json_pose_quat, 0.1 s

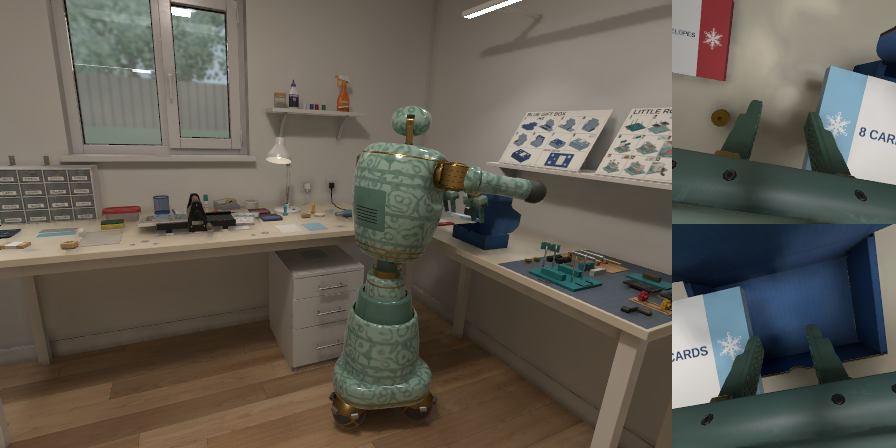R 415 -179 115, 28 -11 -95, -30 -95 2, 43. L 480 12 112, 29 -6 -95, -28 -96 -2, 43. Base. Camera -1161 -1006 501, 62 74 -26, 77 -64 4
{"right": {"position": [0.415, -0.179, 0.115], "rotation": [0.031, 0.976, -0.151, 0.150], "gripper": 0.043}, "left": {"position": [0.480, 0.012, 0.112], "rotation": [0.010, 0.978, -0.143, 0.152], "gripper": 0.043}, "base": [0.000, 0.000, 0.000]}

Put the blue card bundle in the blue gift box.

{"right": {"position": [0.404, -0.225, 0.114], "rotation": [0.024, 0.978, -0.152, 0.138], "gripper": 0.046}, "left": {"position": [0.465, -0.045, 0.112], "rotation": [0.022, 0.979, -0.150, 0.140], "gripper": 0.046}}
